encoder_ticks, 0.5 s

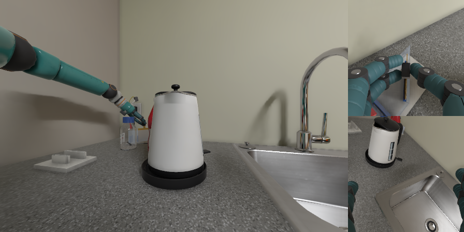R joints 62 61 -5 122 106 -70 65, 403 -90 295, 27 87 -42, 93 -12 36, 126, tips 0 -75 146, 12 74 147, -12 74 147. L joints 61 106 -69 68 -34 40 -138, 513 676 117, 75 -6 -66, -11 -99 -3, 8, tips 0 13 146, 12 -12 147, -12 -12 147. Torso joints 478. Base. Head 46 0. Camera 171 65 153, 70 72 0, 72 -70 0
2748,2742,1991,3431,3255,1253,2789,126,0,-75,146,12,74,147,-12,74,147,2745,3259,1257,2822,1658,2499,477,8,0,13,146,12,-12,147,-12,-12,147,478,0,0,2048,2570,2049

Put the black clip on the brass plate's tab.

2748,2742,1991,3431,3255,1253,2789,126,0,-75,146,12,74,147,-12,74,147,2780,3226,1263,2783,1561,2562,544,0,0,9,145,12,-9,146,-12,-10,146,478,0,0,2048,2570,2049
